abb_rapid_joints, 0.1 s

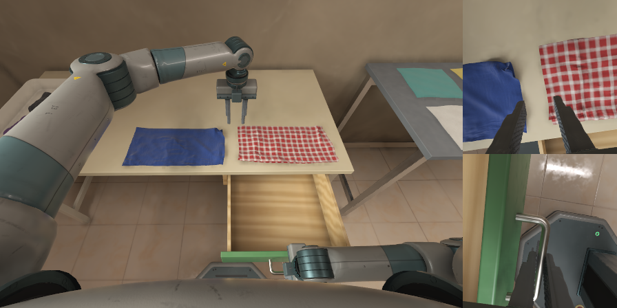R joints 20 47 -93 135 -162 87 0, 189 -197 700, 1 0 -100, -100 -2 -1, 12. L joints 82 8 -92 71 -97 84 -117, 679 -18 941, 0 0 -100, 0 -100 0, 43. Torso joints 787. Base. Head 0 55. Camera 130 -2 1501, 57 0 -82, 0 -100 0
T_ROB_R: MoveAbsJ [20.3,47.2,-92.6,134.9,-162.2,87.3,0.1], vmax, fine, tool0;
T_ROB_R: g_MoveTo 11.7;
T_ROB_L: MoveAbsJ [81.6,8.1,-91.8,70.8,-96.8,84.3,-117.0], vmax, fine, tool0;
T_ROB_L: g_MoveTo 42.5;
Set_torso [787.2];
Set_base [0.0,0.0,0.0];
Set_head [0.1,54.9];

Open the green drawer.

T_ROB_R: MoveAbsJ [20.2,47.2,-92.5,135.3,-160.6,87.5,0.5], vmax, fine, tool0;
T_ROB_R: g_MoveTo 26.7;
T_ROB_L: MoveAbsJ [81.6,8.2,-91.8,70.9,-96.8,84.3,-116.8], vmax, fine, tool0;
Set_head [0.2,54.9];
